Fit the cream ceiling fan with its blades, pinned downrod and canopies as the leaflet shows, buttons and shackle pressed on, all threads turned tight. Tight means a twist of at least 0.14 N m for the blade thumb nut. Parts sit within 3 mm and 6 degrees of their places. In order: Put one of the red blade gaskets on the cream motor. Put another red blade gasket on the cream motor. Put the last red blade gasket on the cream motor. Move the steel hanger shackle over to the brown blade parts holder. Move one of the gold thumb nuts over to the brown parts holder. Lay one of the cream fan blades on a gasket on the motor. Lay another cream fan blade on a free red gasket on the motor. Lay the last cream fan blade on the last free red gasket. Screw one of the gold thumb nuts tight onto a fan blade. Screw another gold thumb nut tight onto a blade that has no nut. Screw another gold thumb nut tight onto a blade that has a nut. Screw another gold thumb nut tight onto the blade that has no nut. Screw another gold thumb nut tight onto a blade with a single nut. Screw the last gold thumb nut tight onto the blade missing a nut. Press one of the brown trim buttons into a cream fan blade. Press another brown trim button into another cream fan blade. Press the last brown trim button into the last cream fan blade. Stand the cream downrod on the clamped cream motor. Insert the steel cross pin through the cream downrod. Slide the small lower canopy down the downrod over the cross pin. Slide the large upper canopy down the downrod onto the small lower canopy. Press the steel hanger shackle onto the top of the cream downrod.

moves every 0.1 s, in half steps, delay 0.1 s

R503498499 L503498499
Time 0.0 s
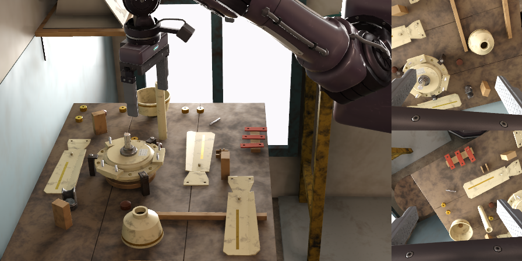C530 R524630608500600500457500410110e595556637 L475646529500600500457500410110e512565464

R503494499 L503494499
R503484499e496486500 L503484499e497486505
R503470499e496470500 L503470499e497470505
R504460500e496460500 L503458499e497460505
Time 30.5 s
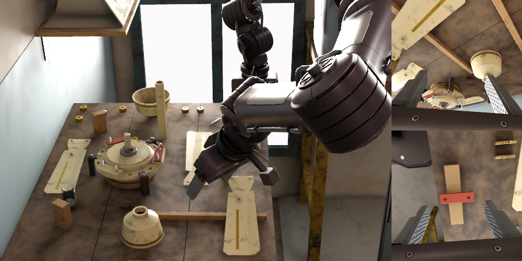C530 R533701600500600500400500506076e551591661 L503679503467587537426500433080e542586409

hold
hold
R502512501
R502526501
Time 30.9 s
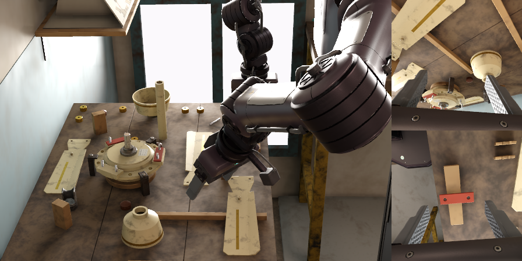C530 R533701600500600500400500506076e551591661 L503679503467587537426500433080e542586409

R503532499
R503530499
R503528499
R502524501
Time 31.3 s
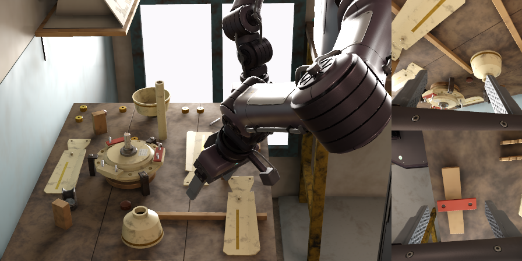C530 R533708600500600500400500506076e549594660 L503679503467587537426500433080e542586409

R502514501
hold
hold
R500498500500500500470
hold
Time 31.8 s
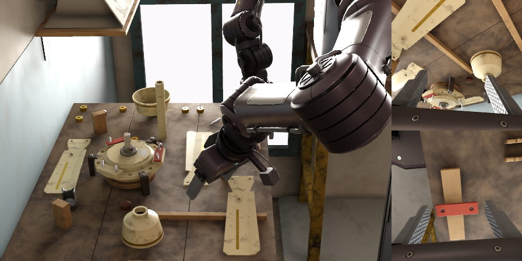C530 R533711600500600500400500506076e548595659 L503679503467587537426500433080e542586409

hold
hold
hold
hold
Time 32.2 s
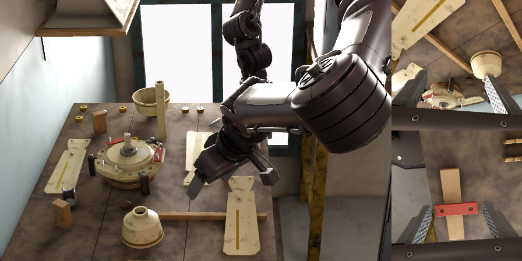C530 R533711600500600500400500506063e548595659 L503679503467587537426500433080e542586409

hold
hold
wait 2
R501490498500502500500
R496480495
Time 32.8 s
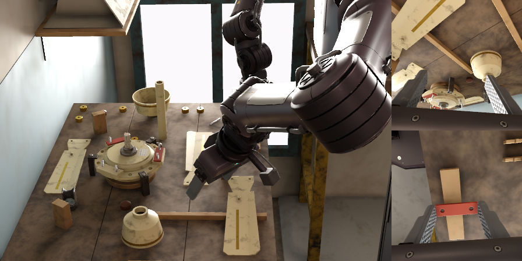C530 R533711600500600500400500506057e548595659 L503679503467587537426500433080e542586409

R480470487500504500500
R462460477502508501500
R438456467502514501500
R421456457500516500500
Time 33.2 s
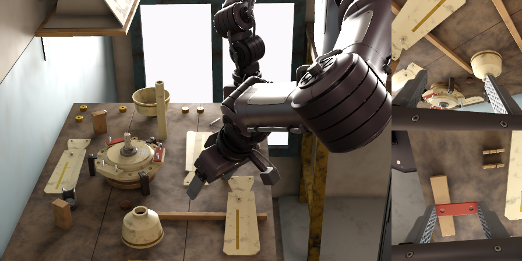C530 R526703596500600500401500511057e545594658 L503679503467587537426500433080e542586409

R411456450500518500500e424490452
R406456447500518500500
R402454445500518500500
R405456444500516500500
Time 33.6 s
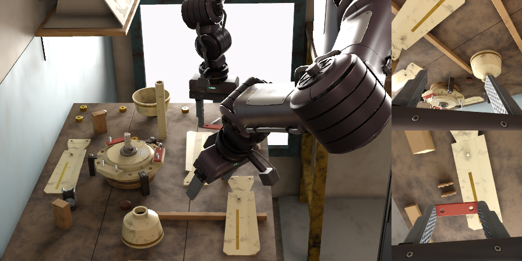C530 R508695586500600500403500523057e530592649 L503679503467587537426500433080e542586409

R405456444500514500500
R403458443501514503500
R402462442501514503500
R402468442500514500500e447472417
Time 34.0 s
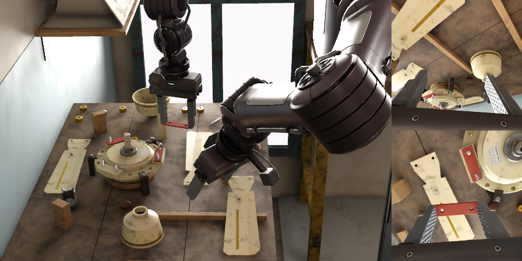C530 R483684572500600500407500536057e516589635 L503679503467587537426500433080e542586409

R403482443500514500500e448470403
R403498443499516502500e454480396
R409518446499516502500e464500390
R416530450499516502500
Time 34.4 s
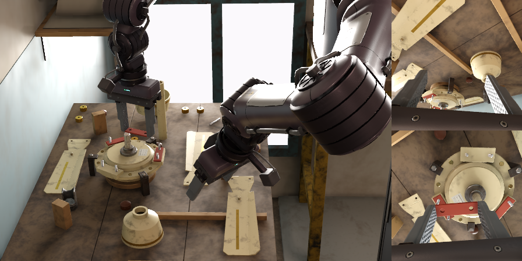C530 R461682558501600500412501547057e505584614 L503679503467587537426500433080e542586409

R438542464501512503500
R458542477501510503500
R478534490
R492522498499502502500
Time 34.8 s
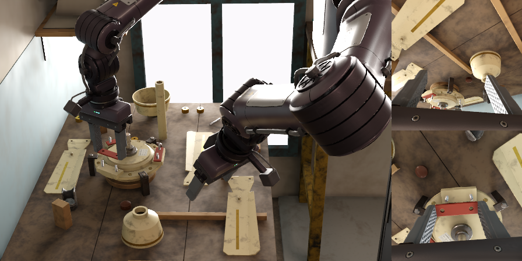C530 R448690550501600500416500554057e502590593 L503679503467587537426500433080e542586409

R501512503
hold
hold
hold
hold
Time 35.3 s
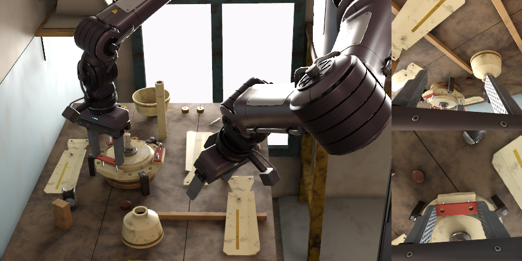C530 R447693550500600500416500555057e503592590 L503679503467587537425500433080e542586409

hold
R504498505
hold
R504498505
hold
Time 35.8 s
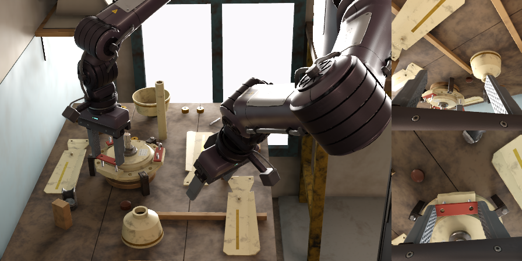C530 R447693550500600500416500555057e503592590 L503679503467587537426500433080e542586409

hold
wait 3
R504500502
R504504502
R504506502
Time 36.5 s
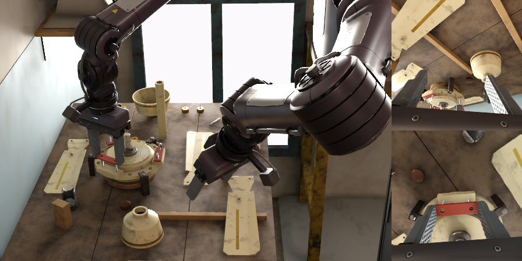C530 R448693551500600500416500555057e503592590 L503679503467587537426500433080e542586409

R504508502
R504508502
R504508502
R504510502
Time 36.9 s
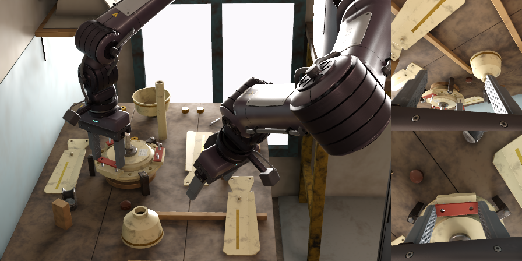C530 R448695551500600500416500555057e503594589 L503679503467587537426500433080e542586409

R504514502
R504516502
R504518502
R504518502
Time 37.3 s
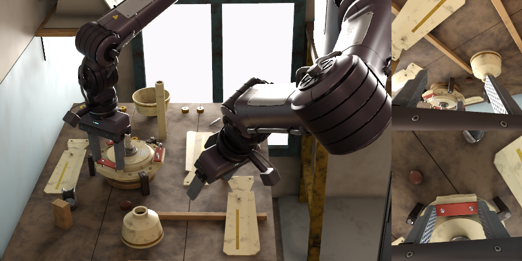C530 R448696551500600500416500555057e503595588 L503679503467587537426500433080e542586409

R504516502
R504516502
R504518502
R504518502
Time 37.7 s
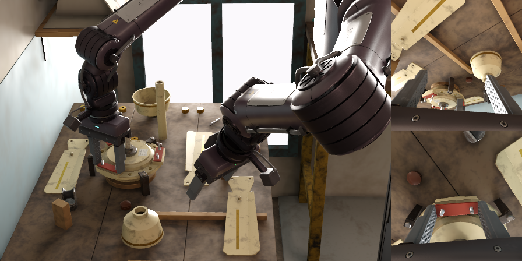C530 R447698550501600500416500555057e503596587 L503679503467587537426500433080e542586409

R504516502
R504518502
hold
hold
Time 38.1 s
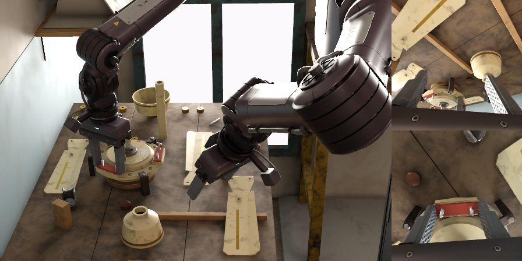C530 R447699550500600500416500555057e504597586 L503679503467586537426500433080e542586409

R504514502
R504510502
R504504502
R504500502500500500510
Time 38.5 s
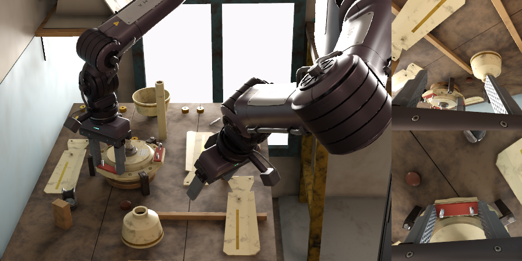C530 R447699550500600500416500555057e504597586 L503679503467587537426500433080e542586409

hold
hold
hold
hold
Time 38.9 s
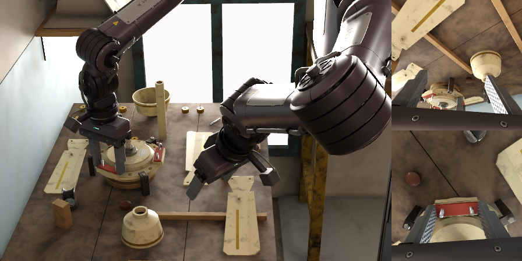C530 R447699550500600500416500555062e504596587 L503679503467587537426500433080e542586409

hold
hold
hold
R505484503 L495500504498508504468
R505470503 L487502507493518508500e488508505
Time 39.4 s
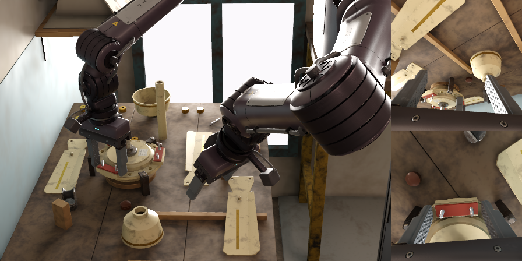C530 R447699550500600500416500555067e504596587 L503679503467587537426500433080e542586409

R509456509 L475504512489534512500
R518444517 L463506514486548517500
R532444533 L452506517482558524500
R550450550 L447508522480566528500
